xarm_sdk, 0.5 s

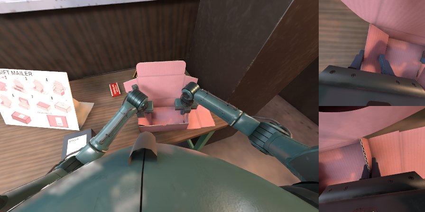R 506 -179 800, 16 -1 -99, -3 -100 1, 2. L 489 44 854, 39 0 -92, -2 -100 -1, 45. Base. Head -5 52. Camera 104 -7 1385, 62 -6 -78, -9 -100 0
right.set_servo_cartesian([505.7, -178.6, 800.2, 179.7, -9.2, -1.5])
right.set_gripper_position(19)
left.set_servo_cartesian([488.9, 44.2, 853.6, -179.4, -22.9, -1.3])
left.set_gripper_position(348)
base.move(0.0, 0.0, 0.0)
head.move(-5.3, 51.7)

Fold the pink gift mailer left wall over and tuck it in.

right.set_servo_cartesian([505.7, -176.7, 801.4, 179.8, -9.6, -1.2])
right.set_gripper_position(0)
left.set_servo_cartesian([489.7, 41.7, 849.1, -179.3, -22.8, -1.3])
left.set_gripper_position(297)
base.move(0.0, -0.1, 0.0)
